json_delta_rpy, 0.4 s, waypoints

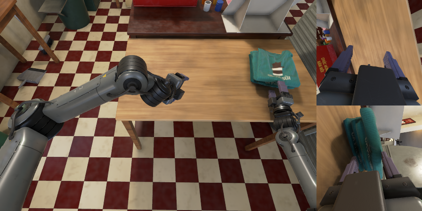R 707 -550 843, 99 -15 -9, 9 -1 100, 60. L 574 -48 977, 58 -39 -71, -59 39 -70, 79. Base. Head 5 62. Camera 224 5 1471, 47 4 -88, 8 -100 0

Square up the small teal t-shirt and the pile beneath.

{"right": {"position": {"x": -8.1, "y": 1.3, "z": 0.0}, "rotation": {"roll": 0.1, "pitch": -0.6, "yaw": 0.0}}, "left": {"position": {"x": -0.6, "y": -0.2, "z": 1.1}, "rotation": {"roll": 0.4, "pitch": 0.3, "yaw": 0.1}}, "head": {"pan": -0.7, "tilt": -0.1}}
